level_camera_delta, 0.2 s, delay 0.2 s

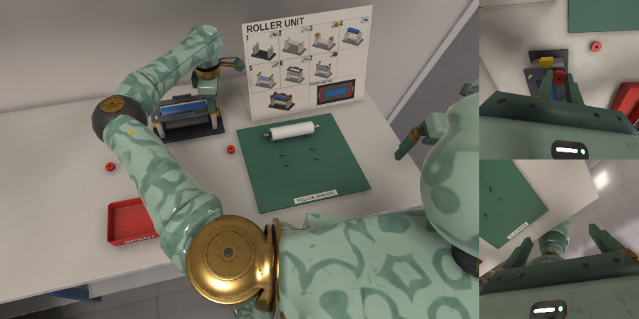R 427 517 325, 0 100 0, 99 0 -16, 110. L -80 608 570, 1 100 0, -4 0 -100, 24. Base. Camera 1584, 0 85 53, 100 0 0

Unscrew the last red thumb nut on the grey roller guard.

R500500500 L499500500500606500511 B500500500
